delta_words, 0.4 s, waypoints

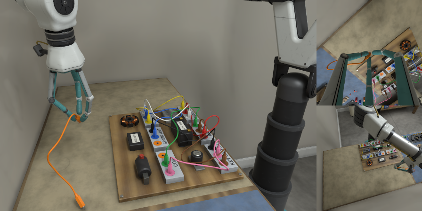R -217 309 565, -2 99 15, 81 -7 58, 14, tips 0 -9 202, 15 9 198, -12 6 203. Base. Camera 474, 0 44 90, 100 0 0

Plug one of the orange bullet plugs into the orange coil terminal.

R left 8 down 112 away 79 tipaway 0 close 14t500510497i500500500m510489496 B500500500
